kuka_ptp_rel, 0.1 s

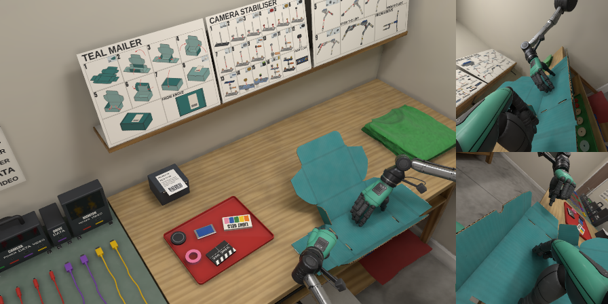R joints 48 24 -50 74 78 -71 -60, 506 -51 857, 2 0 -100, 1 100 0, 96, tips 15 -12 123, 21 106 124, 4 106 125, -13 107 122, -28 104 102. L joints 10 47 -16 94 112 -52 -86, 480 201 904, 34 -43 -84, -24 82 -52, 0, tips 21 -44 80, 17 -47 124, 6 -44 74, -10 -40 66, -22 -39 60. Torso joints 321. Base. Camera -29 888 2019, 63 -40 -66, -55 -83 -2

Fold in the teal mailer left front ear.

L: PTP_REL {A1 -4.75, A2 0.09, A3 3.21, A4 1.63, A5 2.13, A6 -2.29, A7 -7.05}
